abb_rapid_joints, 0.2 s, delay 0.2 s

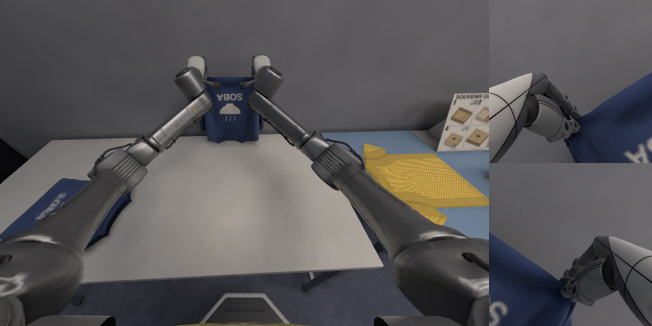R joints 65 16 -37 64 -12 -45 60, 933 -46 368, 73 6 -68, 68 5 73, 0, tips 17 41 135, 26 55 136, 6 59 137, -11 52 132. L joints 60 28 -37 73 -11 -49 63, 924 177 369, 73 5 -68, -68 -5 -73, 0, tips 17 -43 134, 26 -58 136, 7 -60 136, -12 -52 132. Torso joints 746. Base. Head 0 46. Camera 139 1 645, 69 0 -72, 0 -100 0
T_ROB_R: MoveAbsJ [64.7,16.2,-37.4,63.8,-12.1,-44.8,60.4], vmax, fine, tool0;
T_ROB_R: g_MoveTo 0.0;
T_ROB_R: Set_thumb [16.9,40.9,134.9];
T_ROB_R: Set_index [25.7,55.3,136.1];
T_ROB_R: Set_middle [5.7,59.0,136.7];
T_ROB_R: Set_ring [-11.1,51.5,131.8];
T_ROB_L: MoveAbsJ [59.7,28.1,-37.5,73.0,-10.6,-49.4,62.9], vmax, fine, tool0;
T_ROB_L: g_MoveTo 0.0;
T_ROB_L: Set_thumb [17.3,-43.3,134.3];
T_ROB_L: Set_index [25.7,-57.7,136.3];
T_ROB_L: Set_middle [7.1,-59.9,136.0];
T_ROB_L: Set_ring [-11.5,-51.6,131.6];
Set_torso [745.5];
Set_base [0.0,0.0,0.0];
Set_head [0.1,46.1];

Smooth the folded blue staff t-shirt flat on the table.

T_ROB_R: MoveAbsJ [59.2,18.0,-38.9,73.4,-12.9,-50.0,60.8], vmax, fine, tool0;
T_ROB_R: Set_thumb [22.8,81.3,113.1];
T_ROB_R: Set_index [18.7,30.5,123.8];
T_ROB_R: Set_middle [5.4,44.4,129.0];
T_ROB_R: Set_ring [-11.1,52.2,131.7];
T_ROB_L: MoveAbsJ [54.4,29.1,-37.6,81.5,-11.4,-54.1,62.9], vmax, fine, tool0;
T_ROB_L: Set_thumb [22.3,-82.0,113.3];
T_ROB_L: Set_index [19.9,-33.5,124.2];
T_ROB_L: Set_middle [5.2,-47.2,128.7];
T_ROB_L: Set_ring [-11.5,-51.5,131.5];
Set_torso [746.7];
Set_base [0.2,0.0,0.0];
Set_head [0.2,46.1];
